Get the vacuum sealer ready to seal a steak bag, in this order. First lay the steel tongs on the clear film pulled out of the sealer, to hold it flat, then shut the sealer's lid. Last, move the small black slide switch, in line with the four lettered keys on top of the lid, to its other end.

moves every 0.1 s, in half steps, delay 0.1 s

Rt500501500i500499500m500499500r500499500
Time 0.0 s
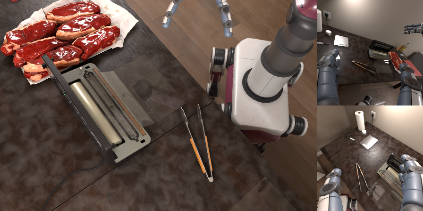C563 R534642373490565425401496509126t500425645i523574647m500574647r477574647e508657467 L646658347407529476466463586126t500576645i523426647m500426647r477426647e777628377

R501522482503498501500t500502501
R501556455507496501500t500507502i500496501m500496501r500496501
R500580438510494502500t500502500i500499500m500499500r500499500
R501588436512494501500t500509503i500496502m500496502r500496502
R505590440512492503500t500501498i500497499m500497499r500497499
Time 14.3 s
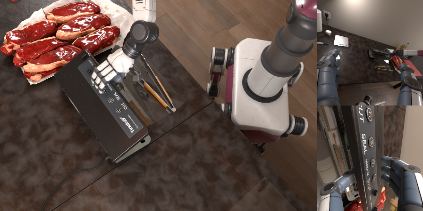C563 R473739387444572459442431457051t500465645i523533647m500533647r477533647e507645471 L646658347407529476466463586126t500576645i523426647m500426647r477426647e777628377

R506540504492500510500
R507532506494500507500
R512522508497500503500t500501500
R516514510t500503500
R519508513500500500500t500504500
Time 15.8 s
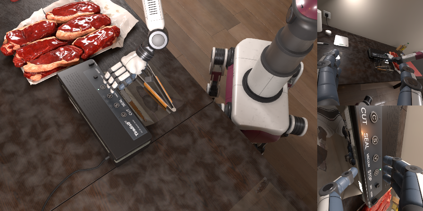C563 R480748394441569457445427459055t500463645i523536647m500536647r477536647e505646464 L646659347407529476466462586126t500576645i523426647m500426647r477426647e777628377

R442466509516498477500
R426484501518498476500
R423490500518500476500
R432496501515500480500
R446504498512500483500
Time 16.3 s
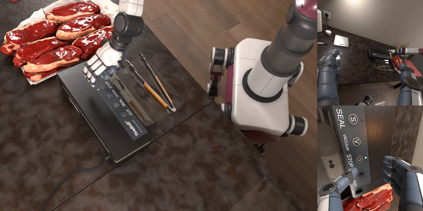C563 R463741396459586469432449448055t500463645i523536647m500536647r477536647e506639471 L646658347407529476466463586126t500576645i523426647m500426647r477426647e777628377

R466518494507500490500
R483528492
R495520498
hold
Rt500499500
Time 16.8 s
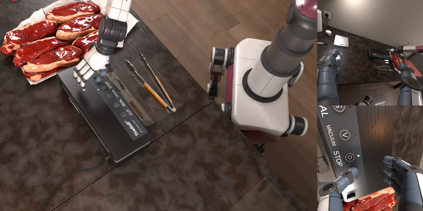C563 R458745395463588472429453447055t500463645i523536647m500536647r477536647e505640464 L646658347407529476466463586126t500576645i523426647m500426647r477426647e777628377

R500502500
hold
R497502503
R492502510t500498500
R487502515
R486502517
R485502520t500498500
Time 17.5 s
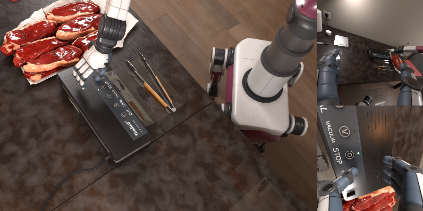C563 R457745396463588471429453447055t500463645i523536647m500536647r477536647e505640465 L646659347407529476466463586126t500576645i523426647m500426647r477426647e777628377

R484502523
R482502524
R482502524
R485502520
Rt500498501
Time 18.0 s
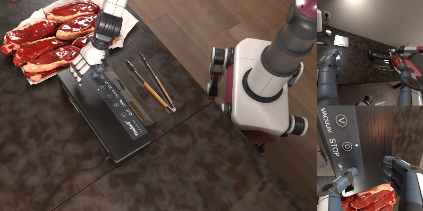C563 R454745400463588471429453447056t500462645i523536647m500536647r477536647e505639467 L646659347407529476466463586126t500576645i523426647m500426647r477426647e777628377

hold
hold
R501490502t500496500i500502500m500502500r500502500
R511476495t500494500i500504500m500505500r500505500
R531456495t500491500i500506500m500506500r500506500
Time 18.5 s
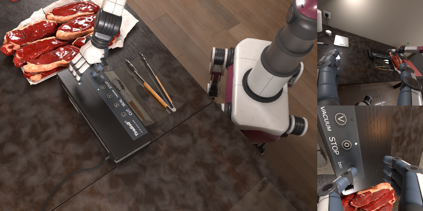C563 R454743400463588472429453447060t500460645i523537647m500537647r477537647e506639469 L646659347407529476466463586126t500576645i523426647m500426647r477426647e777628377

R549442497t500496500i500504500m500504500r500504500
R559434504t500494500i500507500m500507500r500507500
R562434506t500497500i500505500m500505500r500505500
R563434508t500493500i500509500m500509500r500509500
R559436508
